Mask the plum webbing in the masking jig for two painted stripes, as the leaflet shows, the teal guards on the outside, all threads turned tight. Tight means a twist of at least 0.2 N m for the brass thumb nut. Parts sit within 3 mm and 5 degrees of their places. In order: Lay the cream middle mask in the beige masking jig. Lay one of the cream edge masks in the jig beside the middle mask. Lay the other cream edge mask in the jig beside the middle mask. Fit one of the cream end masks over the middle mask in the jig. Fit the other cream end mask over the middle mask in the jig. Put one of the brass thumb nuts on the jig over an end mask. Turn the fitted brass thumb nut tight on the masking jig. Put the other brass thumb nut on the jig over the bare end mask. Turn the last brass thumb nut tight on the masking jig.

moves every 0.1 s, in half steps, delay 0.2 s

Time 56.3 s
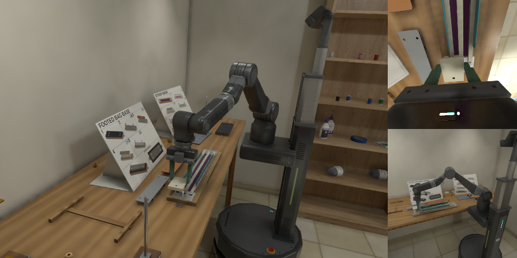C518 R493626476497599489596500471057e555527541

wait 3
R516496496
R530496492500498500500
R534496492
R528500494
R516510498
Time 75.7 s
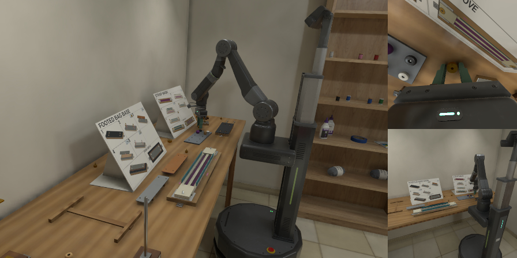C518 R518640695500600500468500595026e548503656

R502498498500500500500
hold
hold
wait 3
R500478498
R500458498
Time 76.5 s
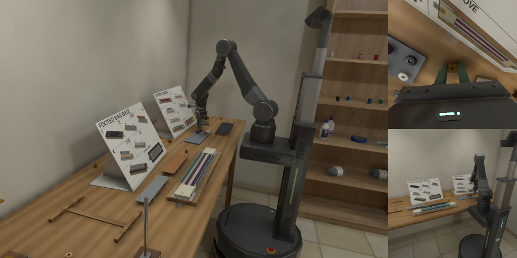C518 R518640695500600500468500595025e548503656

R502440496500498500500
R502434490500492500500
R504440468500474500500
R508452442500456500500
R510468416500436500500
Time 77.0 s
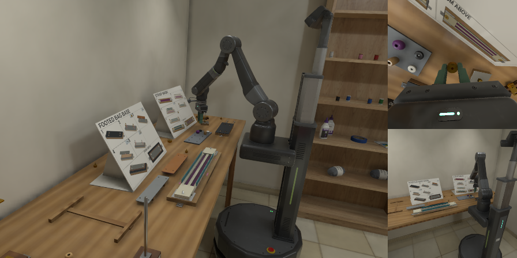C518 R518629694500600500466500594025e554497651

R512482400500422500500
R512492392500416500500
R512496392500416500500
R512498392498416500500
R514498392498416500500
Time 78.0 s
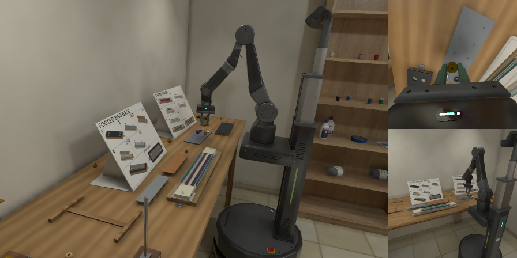C518 R523622643500600501401500484025e567484622

R512496392498416500500
R510498392498416500500
R512498392498416500500
R512498394498416500500
R512498394498416500500
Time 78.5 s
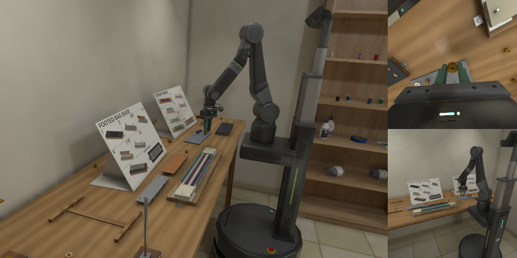C518 R526621618500600501436501423025e572482609

R510498400498422498500
R508498410498430498500
R506498426498442500500
R506498442498454500500
R504498462498470500500
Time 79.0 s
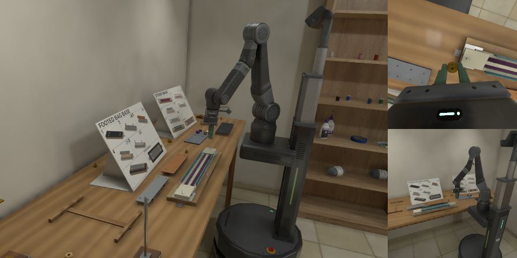C518 R529621588500600501512501401025e576483597

R502500478500482500500
R500500490500492500500
hold
hold
hold
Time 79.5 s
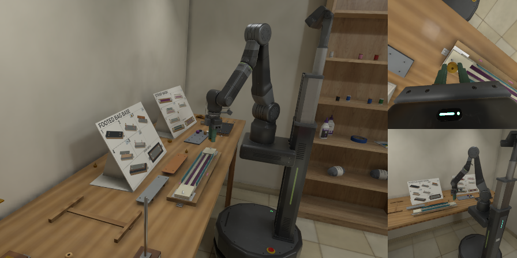C518 R530621578500600501538501407025e577483593

hold
hold
R500500504
R500500506
hold
R502498502
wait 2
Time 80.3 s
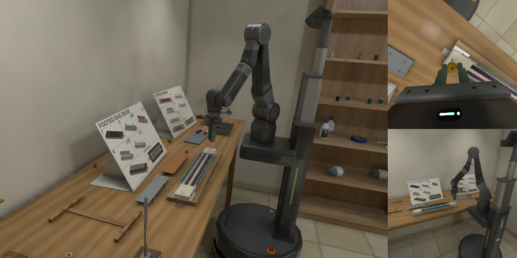C518 R530621579500600500538500407025e577483593

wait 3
R500512502
R500524500
R500530500
R500530500
R500528502
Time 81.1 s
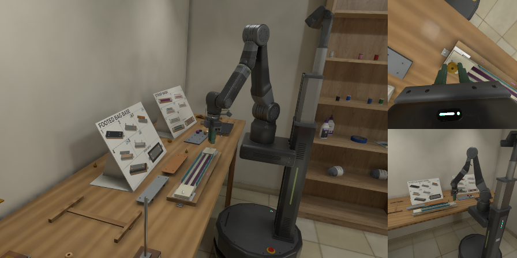C518 R530624579500600500538500407025e574485592

R502522502
R502516502
R502512502
hold
R500502502
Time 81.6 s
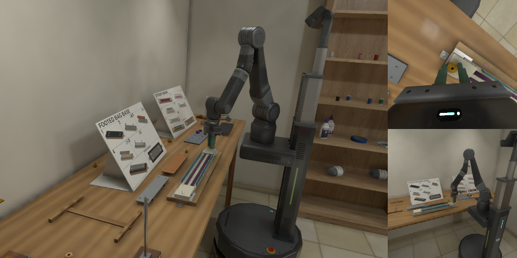C518 R530631579500600500538500407025e569488587

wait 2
R500502502500546500500
R500502502500590500500
R500502502500610500500
R500502502500612502500
R500502500500614502500
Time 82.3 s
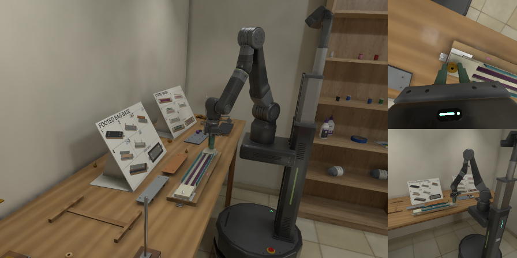C518 R530631579500600500507500400025e568488587

R500502500500614500500
R500502500498612500500
R500502500498612500500
R500502500500612500500
R500502500500614500500
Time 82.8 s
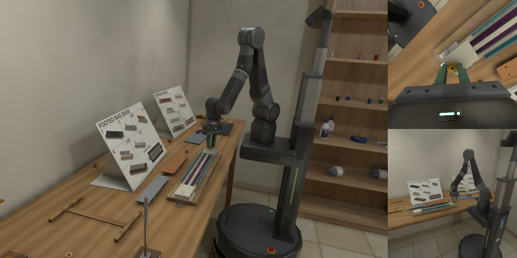C518 R530631579500600500418500443025e568488587

R500502500500614500500
R500502500500612500500
R500502500500612502500
R500502500500614502500
R500502500500614500500
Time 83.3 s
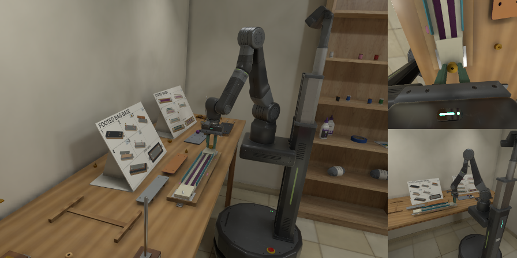C518 R530631579500600500405500531025e568488587

R500502500500612500500
R500502500500612500500
R500502500500612500500
R500502500500612502500
R500502502500614502500
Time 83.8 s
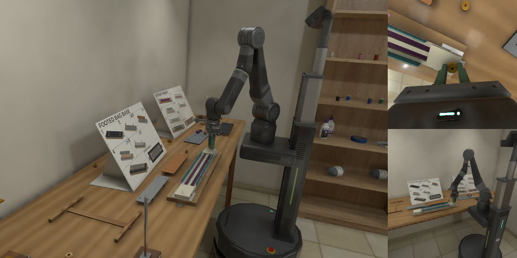C518 R530631579500600500488500599025e568488587

R500502502500614500500
R500502502500612500500
R500502502500612500500
R500502502500614500500
R500502502500614502500
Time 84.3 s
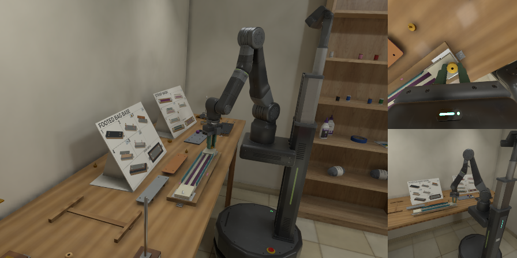C518 R530631579500600500579500562025e568488587

R500502502500612502500
R500502502500612500500
R500502502500606500500
R500502502500568502500
hold
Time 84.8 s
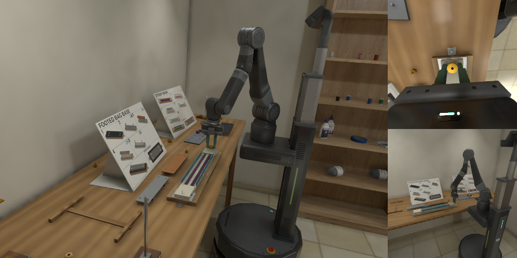C518 R530631579500600500593500464025e568488587

R500502502500504500500
hold
hold
R500502502500502500510
R500502502500502500508
hold
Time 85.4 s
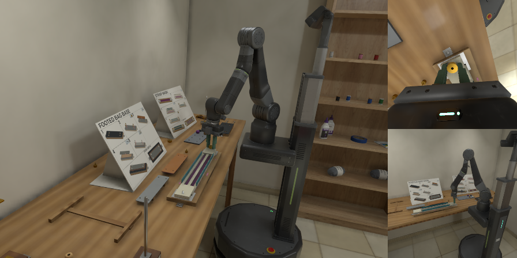C518 R530631579500600500579500438025e568488587

hold
hold
hold
R502498502500492500500
R502498502500454500500
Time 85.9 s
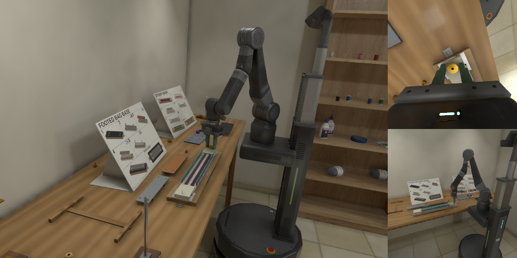C518 R530632579500600500578500438033e567489587

R502500500500412500500
R502500500500392500500
R500498502500390500500
R500498502500390500500
R500500502500390500500
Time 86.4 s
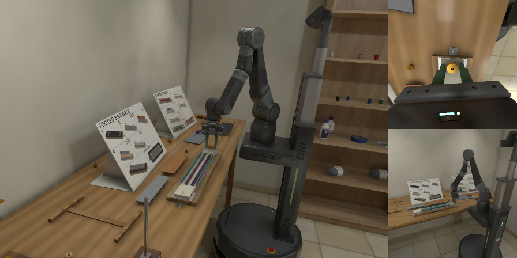C518 R530632579500600500599500486033e568489586

R502500502500388500500
R502498502500388500500
R502498502500388500500
R502500502500390500500
R500500500500390500500
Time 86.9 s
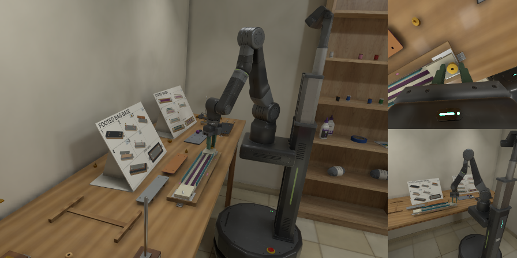C518 R530631579500600500555500584033e568488587

R500498500500388500500
R500498502500388500500
R502498502500390500500
R502500502500390500500
R502500502500388500500
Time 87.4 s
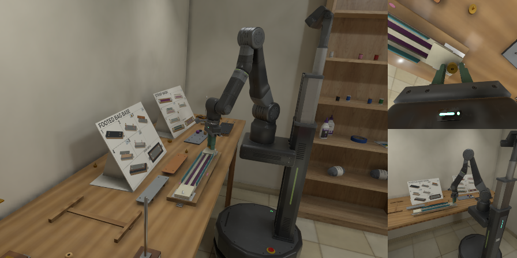C518 R530631579500600500466500594033e568488587

R500500502502388500500
R500498502502390500500
R502498500500390500500
R502498502500388500500
R502500502500388500500
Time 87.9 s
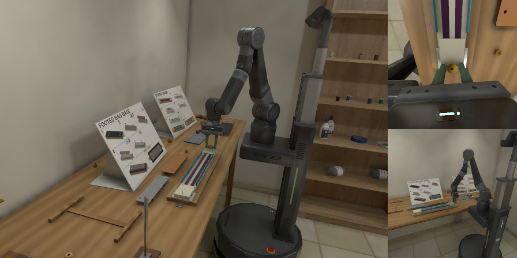C518 R530631579500600500400500509033e568488587

R500500502500390500500
R500498502500390500500
R502498502500388500500
R502498500500388500500
R502500500500390500500
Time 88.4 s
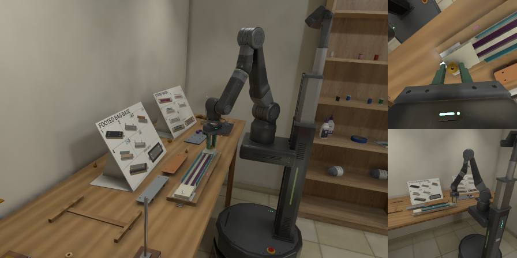C518 R530631579500600500441500419033e568488587

R500500502500390500500
R500500502500396500500
R500498502500434500500
R502498502500476500500
hold
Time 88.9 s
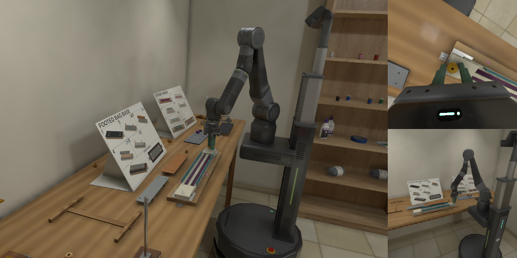C518 R530631579500600500533500406033e568488587

R502500502500500500467
hold
hold
hold
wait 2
R500498502498508500500
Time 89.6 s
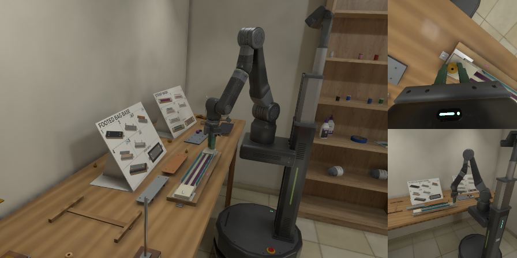C518 R530631579500600501537501407026e568488587

R500498502498546500500
R500498502500588500500
R500498502500608500500
R500498502500610500500
R500498502500610500500
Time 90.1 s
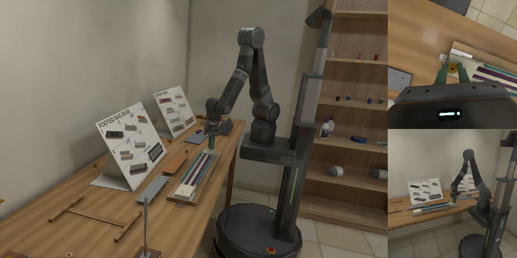C518 R530631579500600500505500400025e568488587

R500498502500612500500
R500498502500612500500
R500498502500612500500
R500498502500612500500
R500498502500610500500
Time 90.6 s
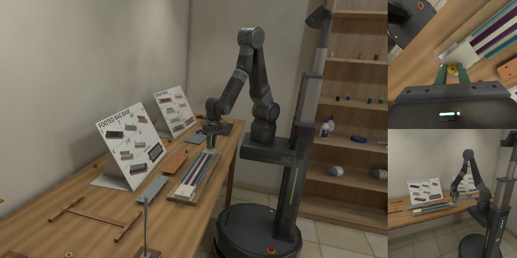C518 R530631579500600500423500436025e568488587

R500498504500610500500
R502498504500612500500
R502498504500612500500
R502498502500612500500
R502498502500612500500
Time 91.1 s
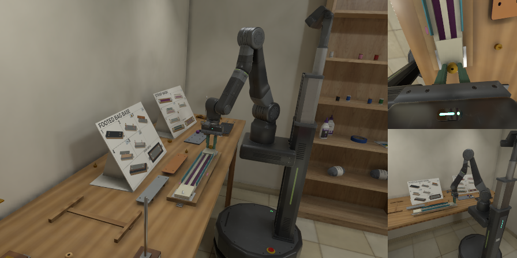C518 R530631579500600500405500532025e568488587

R502498502500610500500
R502498502500610500500
R502498502500612500500
R502498502500612500500
R502498502500610500500
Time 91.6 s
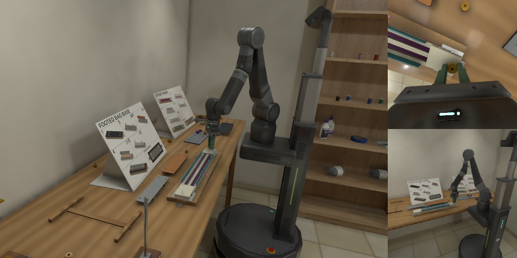C518 R530631579500600500489500599025e568488587

R502498502500610500500
R502498502500612500500
R502498502500612500500
R502498502500612500500
R502498500500612500500
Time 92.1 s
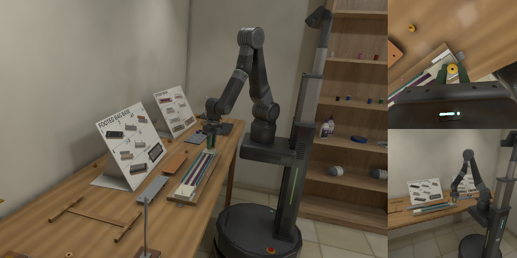C518 R530631579500600500573500569025e568488587

R502498500500610500500
R502498500500610500500
R500498500500604500500
R500498500500566500500
R500498500500524500500
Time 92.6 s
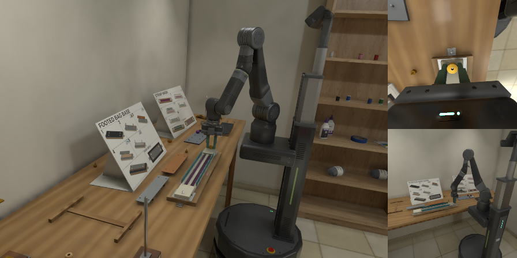C518 R530631579500600500593500464025e568488587

hold
hold
R500498502500500500510
R500498502500500500508
hold
hold
